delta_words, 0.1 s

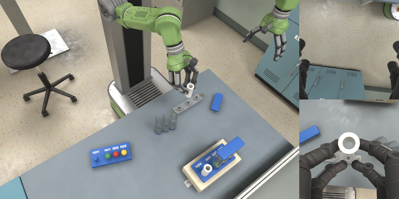R 136 679 509, 31 88 -37, -76 0 -65, 19, tips 18 -17 147, 18 18 147, -18 11 145, -18 -11 145. L 470 660 705, 0 100 -4, -64 3 76, 126, tips 18 74 147, 18 -74 147, -18 -74 147, -18 74 147. Camera 867, 0 83 56, 100 0 0

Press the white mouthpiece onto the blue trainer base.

R left 29 down 6 near 46 cw 2 tipleft 1 close 15t500503499i500494498m500499500r500501500 L right 0
